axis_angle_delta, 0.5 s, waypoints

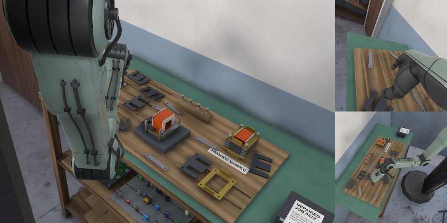R 512 362 87, -3 3 -100, 74 67 0, 51, tips 20 8 149, 20 104 150, 8 52 90, -13 48 80. Base. Camera -172 -339 744, 68 44 -59, 59 -80 9

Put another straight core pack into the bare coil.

position: -2.5 12.6 -2.5; rotation: 0.03 0.04 1.00 33.8; thumb: 0.0 0.0 0.0; index: 0.0 0.0 0.0; middle: 0.0 0.0 0.0; ring: 0.0 0.0 0.0
